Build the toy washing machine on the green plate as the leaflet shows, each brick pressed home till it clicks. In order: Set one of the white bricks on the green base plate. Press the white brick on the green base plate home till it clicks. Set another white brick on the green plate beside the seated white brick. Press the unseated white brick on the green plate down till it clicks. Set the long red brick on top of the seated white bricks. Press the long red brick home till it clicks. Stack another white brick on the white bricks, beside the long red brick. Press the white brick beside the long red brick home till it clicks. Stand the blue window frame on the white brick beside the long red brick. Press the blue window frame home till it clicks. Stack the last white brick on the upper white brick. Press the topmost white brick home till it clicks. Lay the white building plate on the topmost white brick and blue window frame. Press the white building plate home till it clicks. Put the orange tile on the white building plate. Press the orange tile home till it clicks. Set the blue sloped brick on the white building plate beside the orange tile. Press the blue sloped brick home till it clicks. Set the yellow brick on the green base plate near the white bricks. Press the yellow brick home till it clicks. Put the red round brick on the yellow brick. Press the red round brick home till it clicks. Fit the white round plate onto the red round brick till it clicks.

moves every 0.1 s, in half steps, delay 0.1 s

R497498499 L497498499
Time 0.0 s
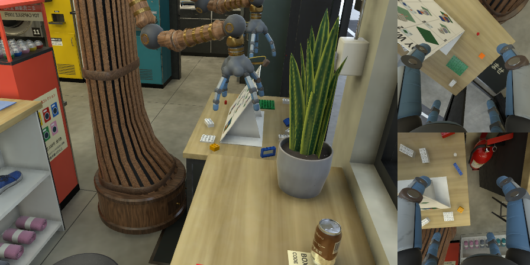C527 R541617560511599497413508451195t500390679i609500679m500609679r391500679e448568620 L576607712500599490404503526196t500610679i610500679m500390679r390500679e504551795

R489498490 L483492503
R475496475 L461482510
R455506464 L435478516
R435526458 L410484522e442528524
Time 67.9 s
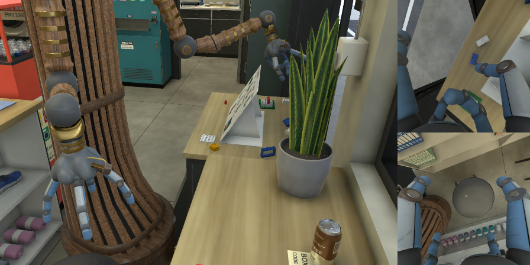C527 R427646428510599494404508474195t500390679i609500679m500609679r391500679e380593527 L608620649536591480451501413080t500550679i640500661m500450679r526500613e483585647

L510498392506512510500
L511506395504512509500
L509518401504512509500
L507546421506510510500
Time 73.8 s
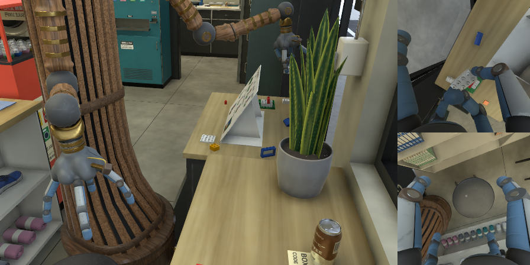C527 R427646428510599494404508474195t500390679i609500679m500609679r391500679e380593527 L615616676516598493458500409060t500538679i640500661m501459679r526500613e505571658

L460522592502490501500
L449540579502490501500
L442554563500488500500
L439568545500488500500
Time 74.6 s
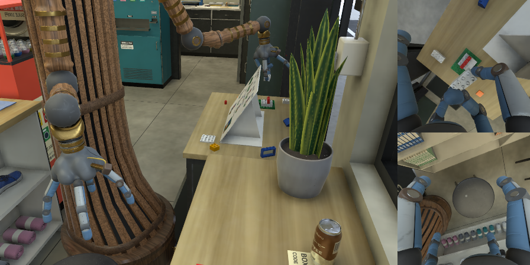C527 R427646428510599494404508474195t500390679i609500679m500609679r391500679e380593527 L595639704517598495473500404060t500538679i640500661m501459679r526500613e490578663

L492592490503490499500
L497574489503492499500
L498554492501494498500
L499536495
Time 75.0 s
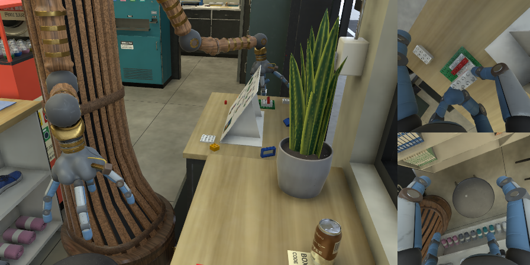C527 R428646428510599494404508474195t500390679i609500679m500609679r391500679e380593527 L593660703516599496481499402060t500538679i640500661m501459679r526500613e488580660

L498526496
L498512496
Le499500506
L498496499
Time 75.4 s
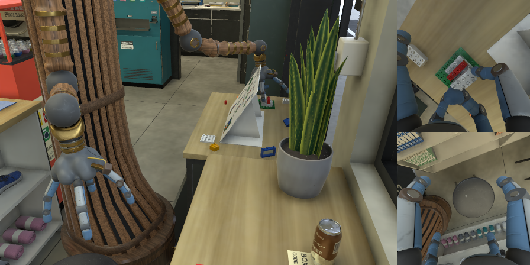C527 R427646428510599494404508474195t500390679i609500679m500609679r391500679e380593527 L593667702517599497482500402060t500538679i640500661m501459679r526500613e489580660

hold
L498496499500498500500
L502498497499496502500
L506500494499494502500
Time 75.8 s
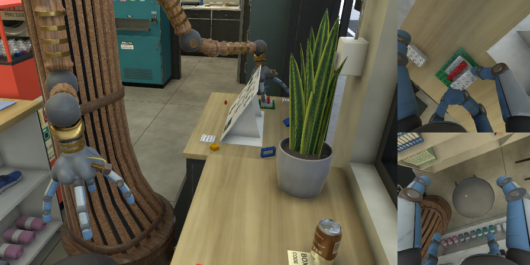C527 R427646428510599494404508474195t500390679i609500679m500609679r391500679e380593527 L593667702517599497483500402060t500538679i640500661m501459679r526500613e488580661

L505502496
L501504498500498500500
L498502499
L498502499
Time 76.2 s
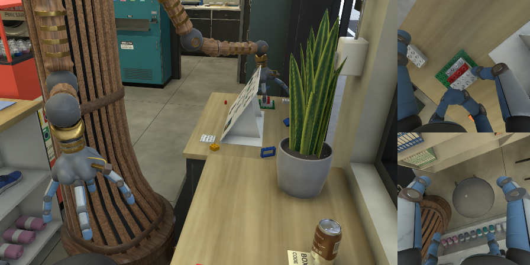C527 R428647428510599494404508474195t500390679i609500679m500609679r391500679e380593527 L595668702516599497486499401060t500538679i640500661m501459679r526500613e490579661

hold
hold
hold
L497496498
L497492498
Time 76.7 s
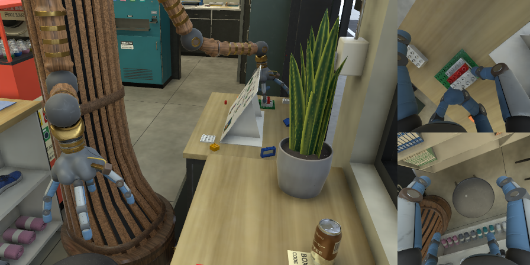C527 R427646428510599494404508474195t500390679i609500679m500609679r391500679e380593527 L595668702516599497486499401060t500538679i640500661m501459679r526500613e490579661

hold
L497496498
L498500496
L498502499
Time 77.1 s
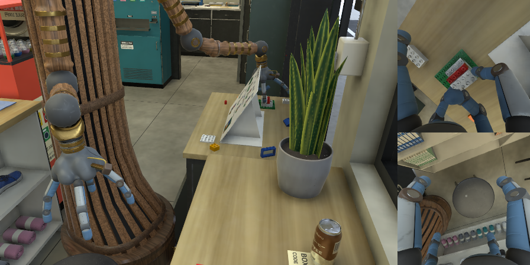C527 R427646428510599494404508474195t500390679i609500679m500609679r391500679e380593527 L594668701516599497486499401060t500538679i640500661m501459679r526500613e490579661

hold
hold
hold
Lt500511499m500493500
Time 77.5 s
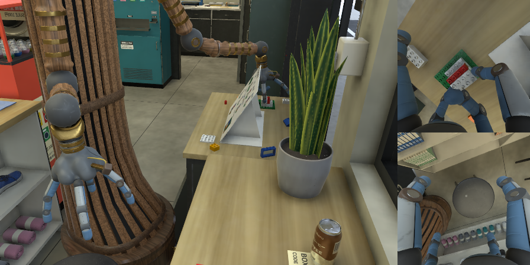C527 R427646428510599494404508474195t500390679i609500679m500609679r391500679e380593527 L595668701516599497486499401060t500538679i640500661m501459679r526500613e490579661

Lt500508497m500494499
Lt500508497
L498498499t500508500m499494500
Lt500505502m499496501
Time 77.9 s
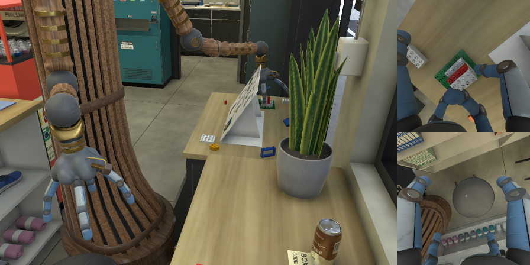C527 R427646428510599494404508474195t500390679i609500679m500609679r391500679e380593527 L595668701516599497486499401074t500547676i640500661m501453678r526500613e490579661

Lt500502502m499498501
hold
hold
hold
L497480501
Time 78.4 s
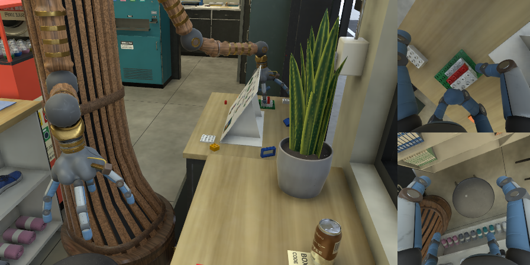C527 R427646428510599494404508474195t500390679i609500679m500609679r391500679e380593527 L595668701516599497486499401081t500550678i640500661m500450679r526500613e490579661

L497464505
L500466528
L506480550
L506492552
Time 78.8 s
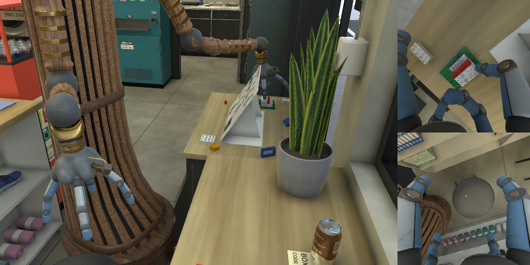C527 R427647428510599494404508474195t500390679i609500679m500609679r391500679e380593527 L595663705516599497486500401080t500550678i640500661m500450679r526500613e490579661

L503498541
L501504526
L499508513
L498512508
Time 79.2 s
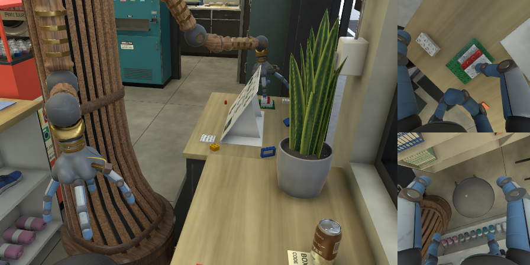C527 R428646428510599494404508474195t500390679i609500679m500609679r391500679e380593527 L596664714516599497486499401080t500550678i640500661m500450679r526500613e495575667

L497514505t500500501
L498514503
L498520503t500499502
L497526505t500498502
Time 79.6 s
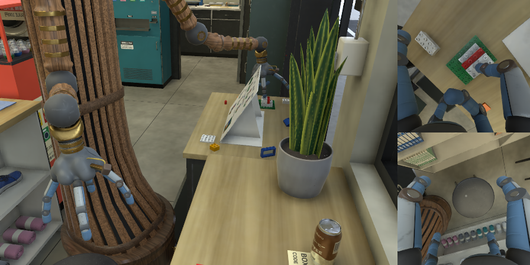C527 R427647428510599494404508474195t500390679i609500679m500609679r391500679e380593527 L596665714516599495485498401081t500550678i640500661m500450679r526500613e496573668

L497530505t500498502
L497528505t500496502
L496526502t500495501
L497516498t500493500
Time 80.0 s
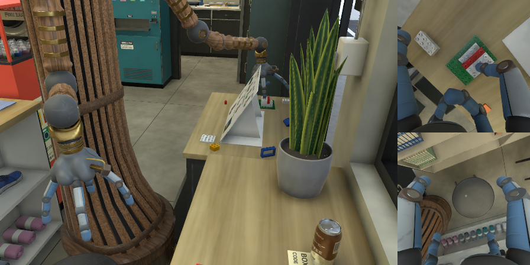C527 R427647428510599494404508474195t500390679i609500679m500609679r391500679e380593527 L596666715516598493485495401081t500551680i640500661m500450679r526500613e498571670

L496504495t500493498
L496492495t500494497
L496482495t500497496
L498470496t500503499
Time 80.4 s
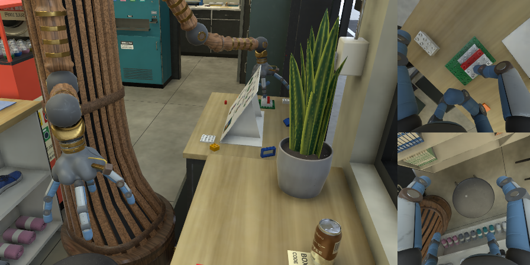C527 R428646428510599494404508474195t500390679i609500679m500609679r391500679e380593527 L596665714516599495486498401074t500544678i640500661m500450679r526500613e496573668

L497466498t500505501
L496478500t500505502
L497492501
hold
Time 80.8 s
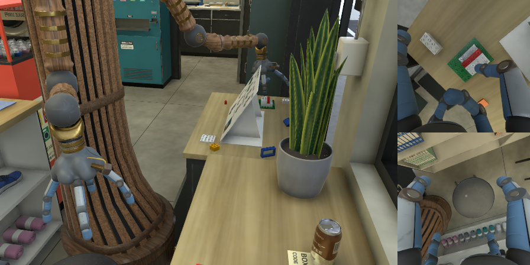C527 R427646428510599494404508474195t500390679i609500679m500609679r391500679e380593527 L596660714516599497486499401079t500549678i640500661m500450679r526500613e494575666

hold
L502478480500502500500
L508456458500506500500
L512444435500514500500
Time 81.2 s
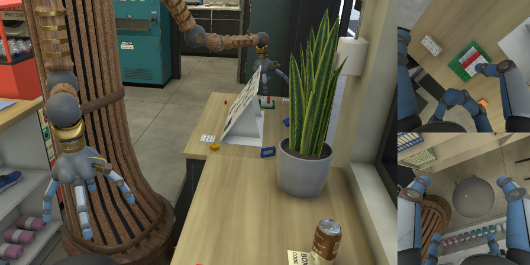C527 R428646428510599494404508474195t500390679i609500679m500609679r391500679e380593527 L597657711516599497485499401080t500550679i640500661m500450679r526500613e494575666

L516440421499518502500e500506484
L517438415501518503500
L518442411501520503500
L517444408498520503500
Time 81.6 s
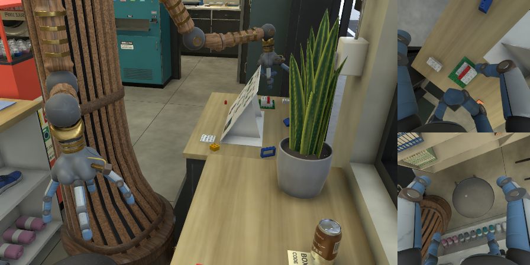C527 R427646428510599494404508474195t500390679i609500679m500609679r391500679e380593527 L601644694515599496472500404080t500550679i640500661m500450679r526500613e493577661

L513444408498520503500
L511448407501520503500
L507452405501520503500
L507456402499520502500
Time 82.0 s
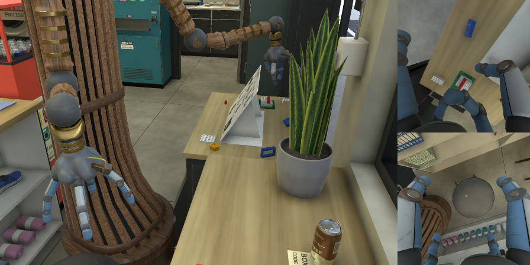C527 R427646428510599494404508474195t500390679i609500679m500609679r391500679e380593527 L604633673512599494457500410080t500550679i640500661m500450679r526500613e494578656

L503464400499520502500
L500472398501520503500e511498481
L499476395501518503500
L497484394499518502500
